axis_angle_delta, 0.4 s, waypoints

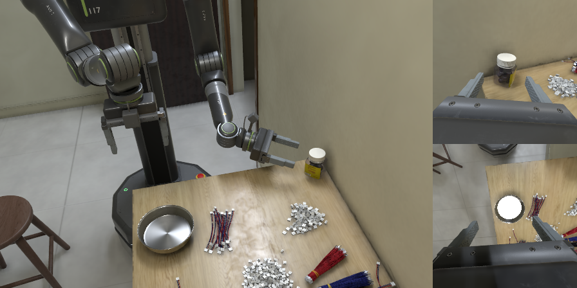R 599 27 1033, 0 0 -100, 0 100 0, 110. L 483 449 813, 44 87 -21, 89 -45 0, 84. Camera 1336 126 1583, -78 9 -62, 17 98 -8

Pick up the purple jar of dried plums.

right position: 0.0 0.0 0.0; rotation: 0.75 -0.65 0.12 0.1
left position: 3.4 6.2 -2.1; rotation: 0.61 0.31 0.73 0.7; gripper: 7.6
